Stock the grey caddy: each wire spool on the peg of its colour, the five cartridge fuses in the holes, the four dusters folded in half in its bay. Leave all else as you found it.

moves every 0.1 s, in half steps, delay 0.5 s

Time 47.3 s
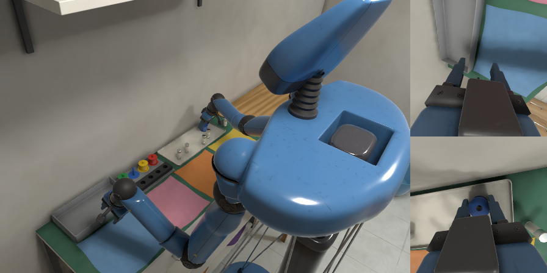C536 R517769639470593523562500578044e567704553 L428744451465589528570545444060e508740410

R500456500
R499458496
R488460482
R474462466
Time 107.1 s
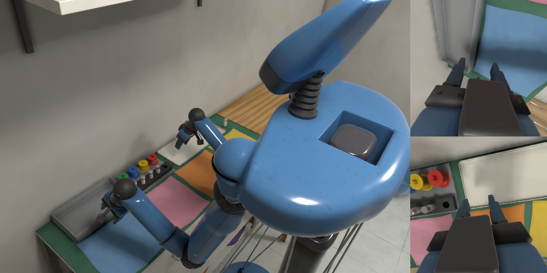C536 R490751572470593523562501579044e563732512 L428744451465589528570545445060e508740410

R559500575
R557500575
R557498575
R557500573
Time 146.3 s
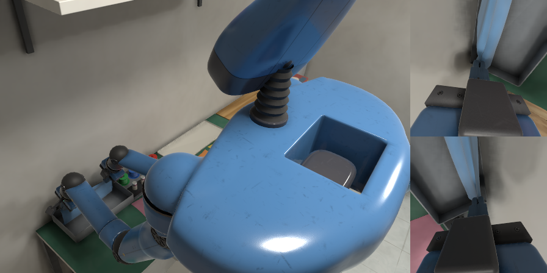C536 R412752503463588529431453555003e509701460 L381752464463588529569547446002e460706391

R505506495499500498500 L505506495499500498500
R510512492497500495500 L510512492497500497500
R515518489495500495500 L513518489495500495500
R518520486495500495500 L518520486496500493500
R521522485494500492500 L519522484494500492500
R519522484494500492500 L519522484494500492500
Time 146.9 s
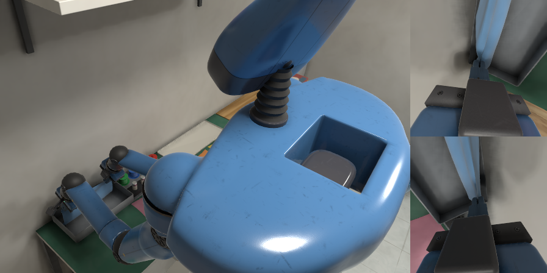C536 R412752503463588529431453555003e509701460 L382752464463588529570547446002e461706391

R518522486494500492500 L518520486494500492500
R518522486494500492500 L518520486492500492500
R516518488494500492500 L518520488492500492500
R516518488492500492500 L515518489494500492500
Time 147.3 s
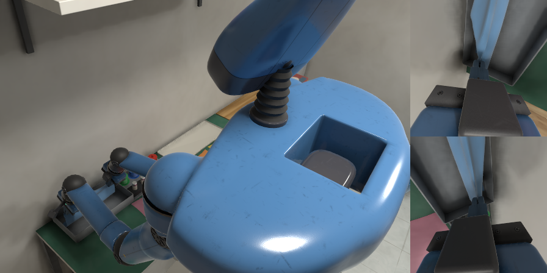C536 R415756501467591526429458556003e510702459 L384756462467591527571542444002e461707390

R516518488492500490500 L515516489494500490500
R515516489494500490500 L514516487494500490500
R513516489494500492500 L513516489494500492500
R513516489494500492500 L513516489492500492500
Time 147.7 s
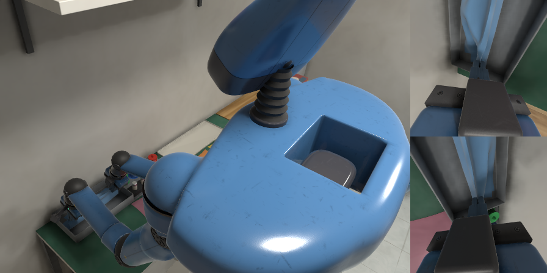C536 R420761497473594521426466558003e511702459 L389761458473594521574534442002e462707390

R513514491494500492500 L513514491494500492500
R513512491494500492500 L513512491494500492500
R510510492494500492500 L513510491494500492500
R510508492495500495500 L510508492496500493500
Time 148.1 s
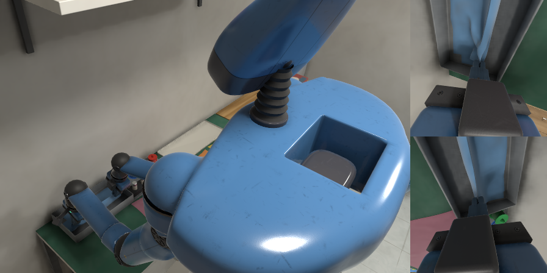C536 R423765495480597516424474560003e510702459 L392765455480596517576526440002e462707390

R508504494495500495500 L508506494495500495500
R508504494 L506504493497500495500
R503502497499500498500 L503502497499500498500
hold
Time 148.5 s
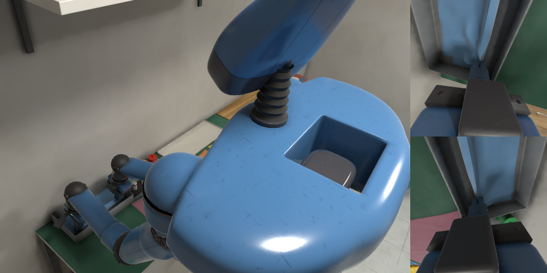C536 R425768493485598512423481561003e509701460 L395768454485598512577520439002e461706391

hold
hold
L500500500500500500512
hold
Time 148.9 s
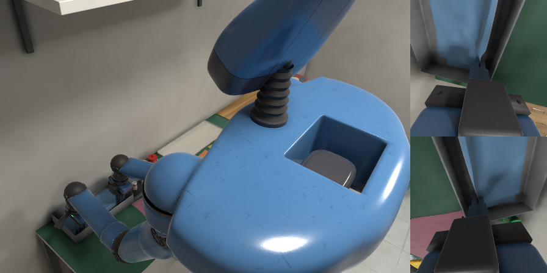C536 R427769491489599509422486561003e509700460 L396770452489599509578514439002e460706391

hold
hold
hold
hold
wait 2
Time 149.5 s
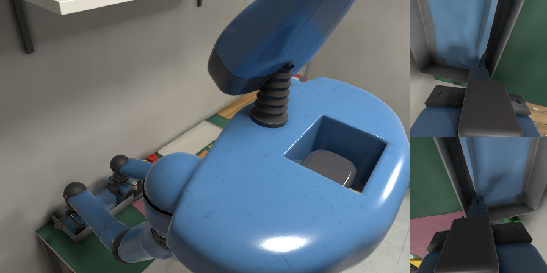C536 R427770491489599509422486561003e508700460 L396770452489599509578514439002e460706392

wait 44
L500490500
L499480502
L498478501499500498500
L495482505497500497500
L490490514497500495500
L488498524495500495500
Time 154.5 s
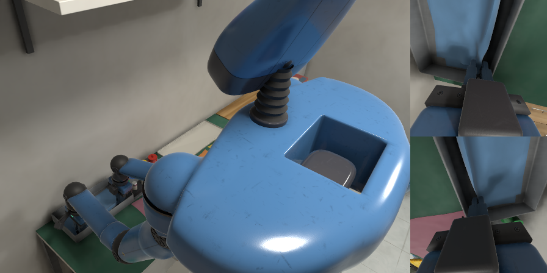C536 R427770491489599509422486561003e508700460 L396770452489599509578514439014e460705392

L484500529493500494500
L484500531494500492500
L485502525496500493500
L489506518497500495500
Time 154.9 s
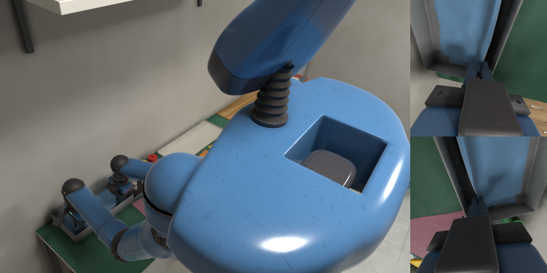C536 R427770491489599509422486561003e508700460 L396766453490599508578512439014e459704393

L490512514497500495500
L491516510497500497500
L494514507
L499510504499500498500
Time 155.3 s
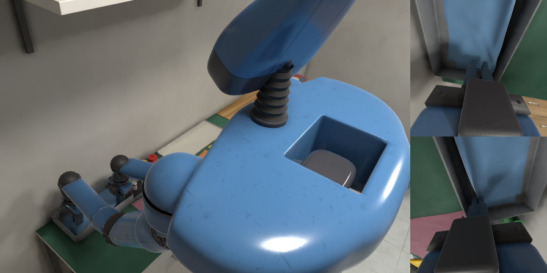C536 R427770491489599509422486561003e508700460 L392766459496600504579506438014e451695401

L502506501
hold
hold
hold
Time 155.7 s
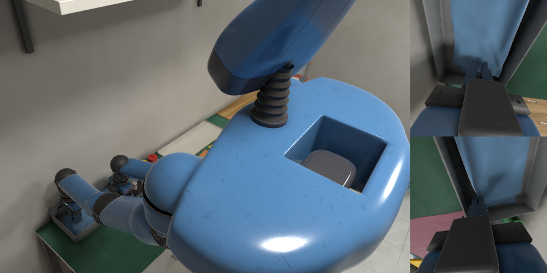C536 R427770491489599509422486561003e508700460 L390769462499600501579501438014e444683409

L500502500503500505500
L502502499506500508500
L505504495506500508500
L502502499505500505500
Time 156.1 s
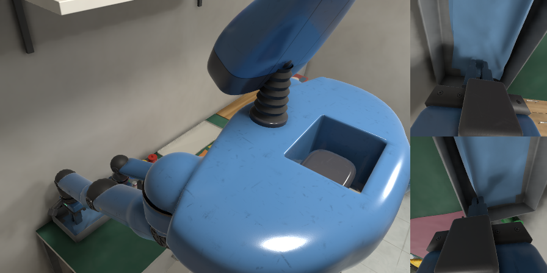C536 R427770491489599509422486561003e508700460 L390770462500600500579500438014e440675412

L502502499503500503500
L500502500
hold
hold
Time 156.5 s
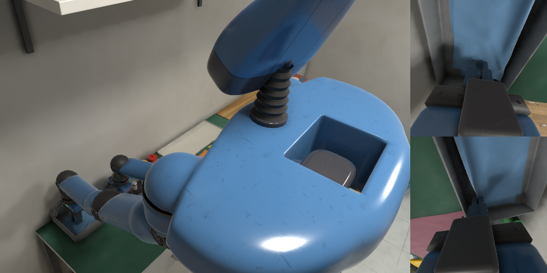C536 R427770491489599509422486561003e508700460 L390771462497600502579503438014e445685408

hold
L500500500
L500502500
L501502498
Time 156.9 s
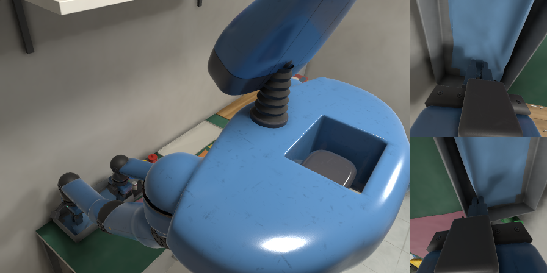C536 R427770491489599509422486561003e508700460 L390771462495600505578507438014e448689405

L503502497
L504500493
L506498491
L506498491
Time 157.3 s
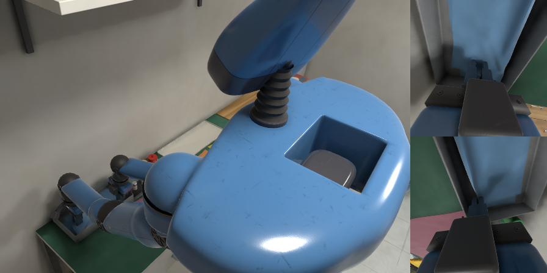C536 R427770491489599509422486561003e508700460 L390771462495600505579507438014e448689405

L504500491
L502500492
L503500495
hold
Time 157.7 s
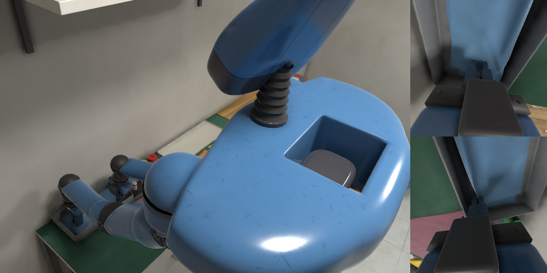C536 R427770491489599509422486561003e508700460 L391772461495600505579507439014e448690404

hold
hold
L500500500
L500502500
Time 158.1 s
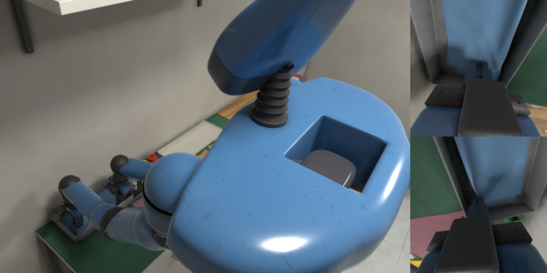C536 R427770491489599509422486561003e508700460 L392772459495600505578507438014e450694402

L500502500
L500502500
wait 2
L503500497
L503500495
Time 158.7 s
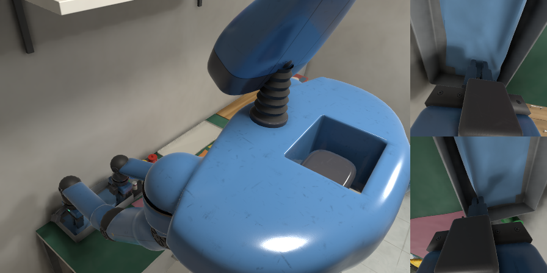C536 R427770491489599509422486561003e508700460 L392772459495600505578507438014e450694402

L504500493
L504500491
L504500493
L504500493
L503500495
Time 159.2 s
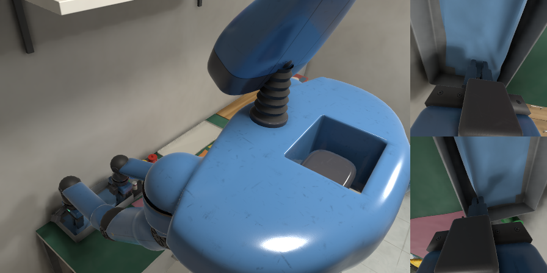C536 R427770491489599509422486561003e508700460 L392772459495600505578507438014e450694402

L503500497
hold
hold
hold
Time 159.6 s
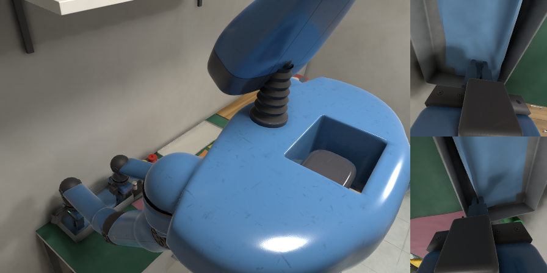C536 R427770491489599509422486561003e508700460 L393772457495600505579507438014e452696400

L499500504
L496500507
L494500509
L493500511
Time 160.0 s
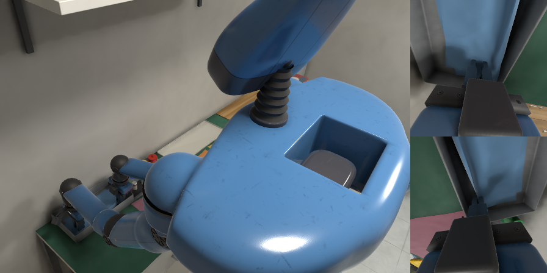C536 R427770491489599509422486561003e508700460 L393773457495600505579507438014e453697399

L495500511
L496500507
L497500503
hold
hold
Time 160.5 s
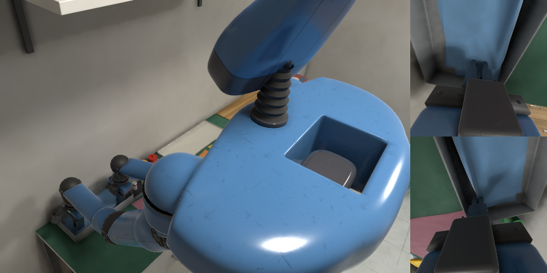C536 R427770491489599509422486561003e508700460 L393773458495600505579507438014e451695401

hold
R500498500500500500511
hold
hold
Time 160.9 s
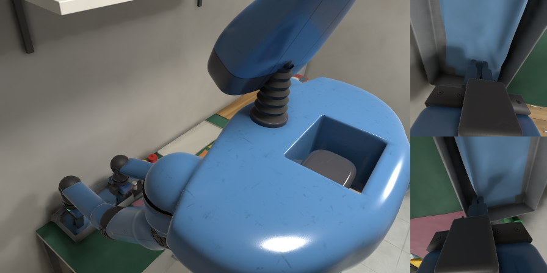C536 R427770491489599509422486561003e508700460 L392773459495600505579507438014e450693403

hold
hold
hold
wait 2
R500492500 L499490502501500502497
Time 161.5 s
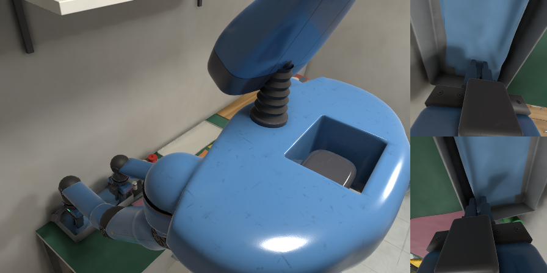C536 R427770491489599509422486561014e508700460 L392773460495600505579507438014e450693403

R500482500 L498480501503500505496
R500476500 L497478503503500505500
R500476500 L495480505504500507500
R499478502 L487486509508500510500
R497478503501500502500 L482494512511500513496
R495478503503500505500 L473496518514500518500
R495480503505500505500 L470498521517500521495
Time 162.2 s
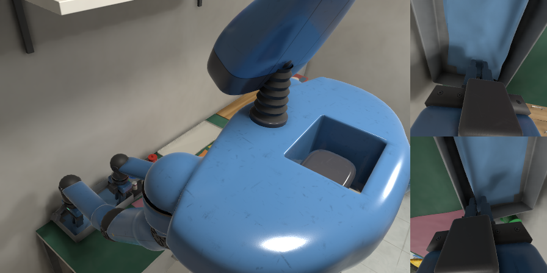C536 R427768491489599509422486561014e508700460 L391771460493600506578509439014e451695401

R495482505505500505500 L469496523518500519500
R495484505505500505500 L472498520514500518500
R495484505505500505500 L477502517511500515500
R495484505505500505500 L484504514510500511500
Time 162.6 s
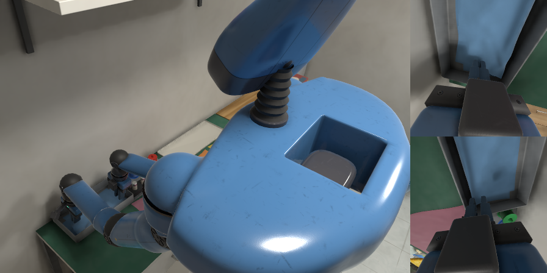C536 R427763492488599509422485561014e509700460 L389767462485598512577519439003e453698399

R493486504504500507500 L484506512508500510500
R493486504504500507500 L487512511506500508500
R495490505 L489512510505500505500
R497494503503500503500 L493510504503500505500
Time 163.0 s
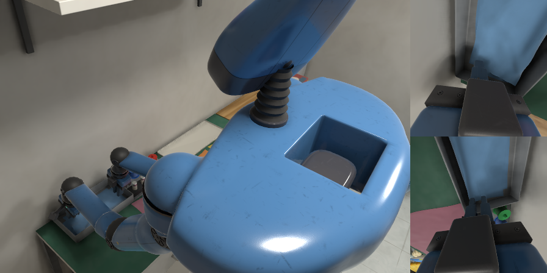C536 R426759493484598513423480561014e510702459 L382767466472593523573537443000e455700398

R498496501 L498506501
L500504500
L500502500
hold
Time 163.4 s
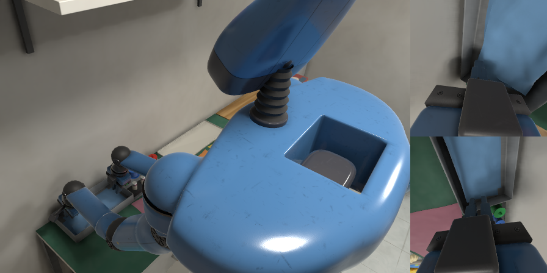C536 R424755494480597516424474560014e512703459 L378769469465589528570545445000e455699398

hold
L499502502
L499506502
L499506502
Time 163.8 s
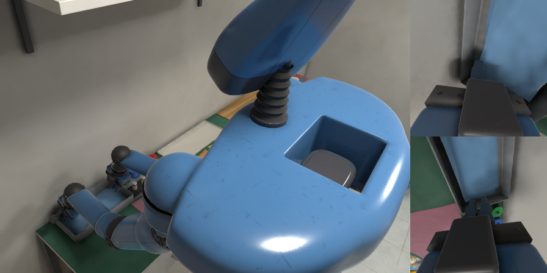C536 R423755494478596517425472560014e512703458 L377771470463588529569547446000e454699398

L498504501
hold
L501504498
hold
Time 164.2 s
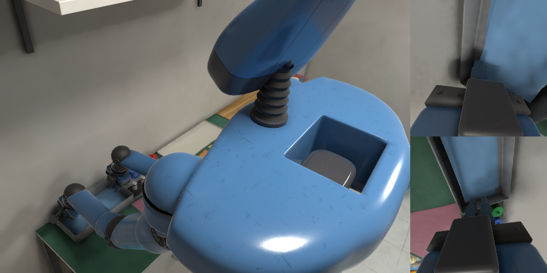C536 R423755494478596517425472560014e512703458 L377772470463588529569547446000e454698399

hold
L501504496
L500504492
L499504489
L499504487
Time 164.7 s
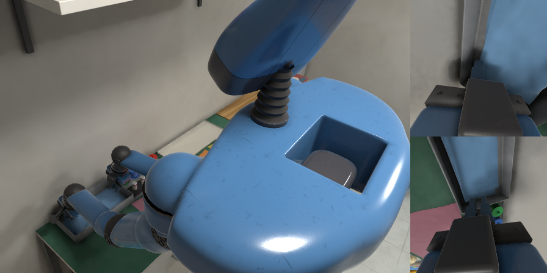C536 R424755494478596517425472560014e512703458 L377772471463588530569548446000e453697399

L499504487
L499504487
L499504489
L501504490
L500504492
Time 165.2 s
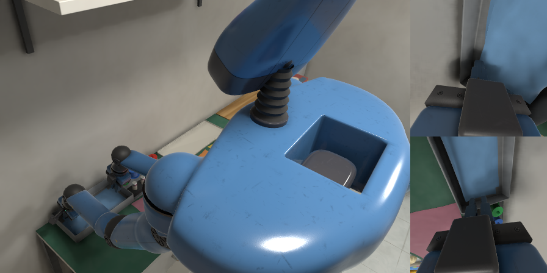C536 R424755494478596517425472560014e512703458 L377772470463588530569548446000e454698398

L500504494
hold
hold
hold
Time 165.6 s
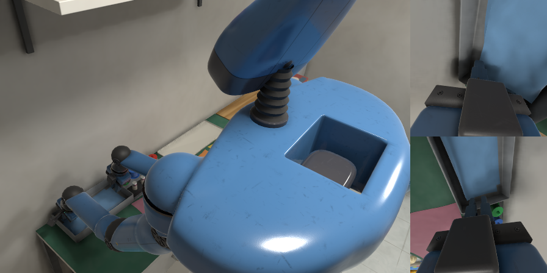C536 R423755494478596517425472560014e512703458 L376772468463588530569548446000e454700397

R488506507503500505496 L502504501
R475512516508500510493
R467516522511500513500 L501504502
R462518525512500516500 L502504507
R460520525512500516495 L502504507
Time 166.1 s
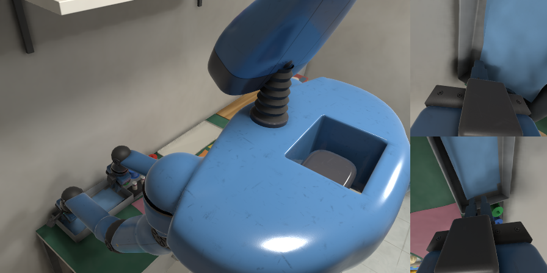C536 R424755494478596517425472560014e512703458 L376772467463588530569548446000e454700396

R465520524512500516500 L502504507
R470522521511498515500 L502504507
R474522520509498513500 L502504507
R477522519510500511500 L503502505
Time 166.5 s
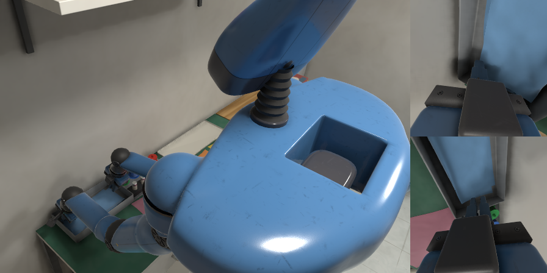C536 R419757497472594522427465558003e511702459 L376772467463588530569548446000e454700397

R479522517508500510500 L501502504
R482520512506500508500 L501504504
R487516511505500505500 L501504504
R492514506
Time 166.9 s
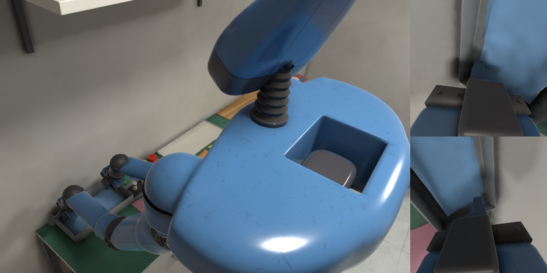C536 R411762502462588530431452554000e509700460 L377772469463588530569548446000e454699398

R495508505
R495506503
hold
R499502502
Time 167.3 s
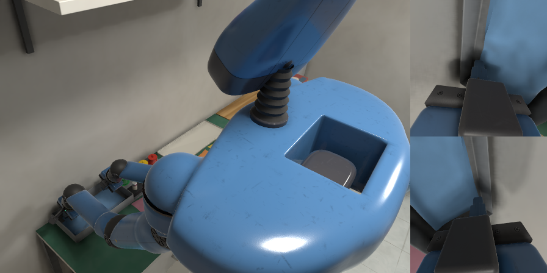C536 R407767506456583535435444551000e506697461 L377772470463588530569548446000e453698399

hold
hold
hold
L504504501
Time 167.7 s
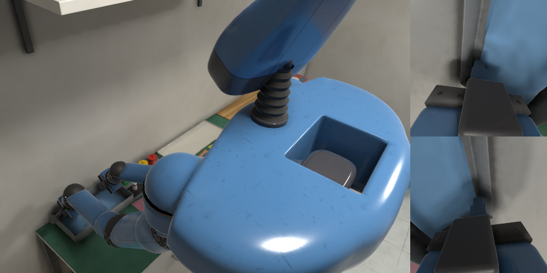C536 R405769507455582535435443551000e503695462 L377772470463588530569548446000e453697399

R499500502 L506504502
R499500504 L506504502
R498502506 L508504500
L508504500
R499502502
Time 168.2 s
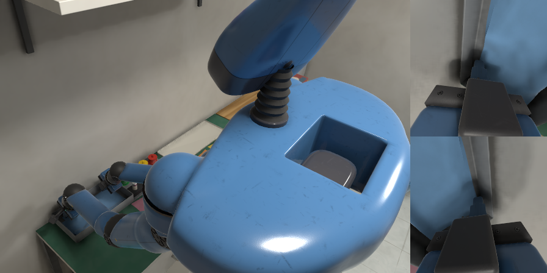C536 R405769507455582535435443551000e503695462 L377772470463588530569548446000e453697399

R499504502 L504504501
R499508502
R499510502
R498508501
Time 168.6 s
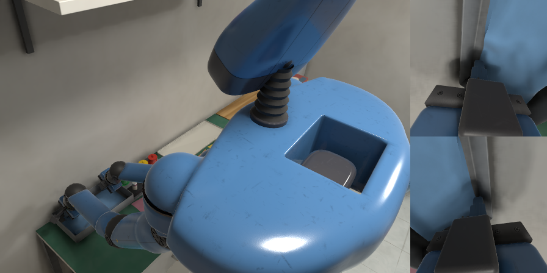C536 R405770508455582535435443551000e502694463 L378772471463588530569548446000e454698399

hold
hold
hold
hold
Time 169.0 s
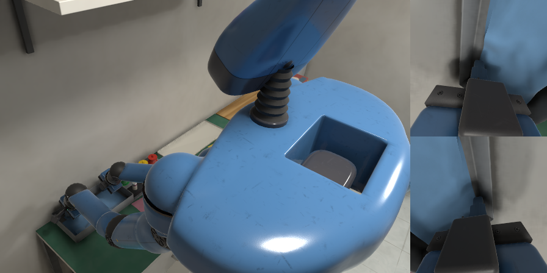C536 R405771509455582535435443551000e501692463 L378772471463588530569548446000e454698399

hold
R502502501 L501504496
L499504496
L498504493
R501502502 L498504493
R503502503 L498504491
R503502503 L498504491
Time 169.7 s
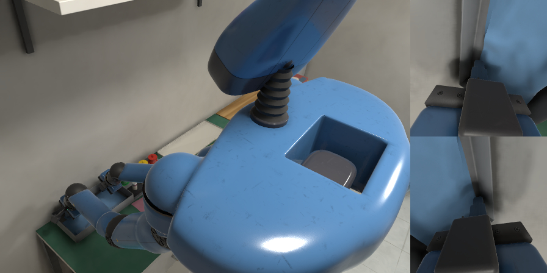C536 R405772509455582536435443551000e500691463 L378772471463588530569548446000e454698399

L498504491
R501502502 L498504493
L498504493
R501502502 L498504493
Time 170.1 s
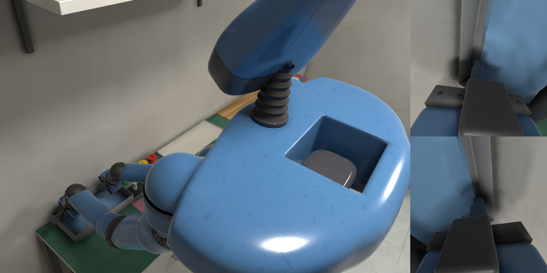C536 R405772509455582535436443551000e500692464 L378772470463588530569548446000e454699398

R501502502
L499504496
R501502502
hold
